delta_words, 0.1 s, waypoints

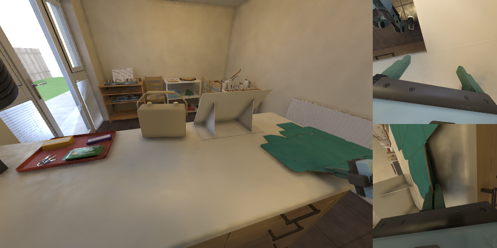R 567 398 336, -7 59 80, 15 80 -58, 2. L -526 182 -43, 0 100 0, -99 0 17, 110. Base. Head 10 29. Camera 437, 0 49 87, 100 0 0

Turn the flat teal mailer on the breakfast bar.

R right 1 up 1 near 2 tipaway 0 close 2 L up 1 near 1 tipaway 0 B500500500
